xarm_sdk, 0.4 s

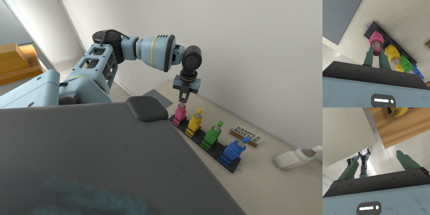R 352 -363 251, 0 -1 -100, 0 -100 1, 110. L 440 355 189, 0 1 -100, 62 -78 -1, 17. Base. Head 58 47. Camera 133 68 559, 36 59 -73, 85 -52 0
right.set_servo_cartesian([352.0, -363.0, 251.0, 179.7, -0.2, 0.0])
right.set_gripper_position(850)
left.set_servo_cartesian([440.0, 354.5, 189.2, -179.6, -0.3, 38.4])
left.set_gripper_position(130)
base.move(0.0, 0.0, 0.0)
head.move(58.4, 46.5)

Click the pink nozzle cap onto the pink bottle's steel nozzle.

right.set_servo_cartesian([352.2, -363.0, 251.1, 179.7, -0.2, 0.0])
left.set_servo_cartesian([439.2, 354.7, 173.9, -179.5, -0.2, 38.4])
left.set_gripper_position(1)
base.move(0.1, 0.0, 0.0)
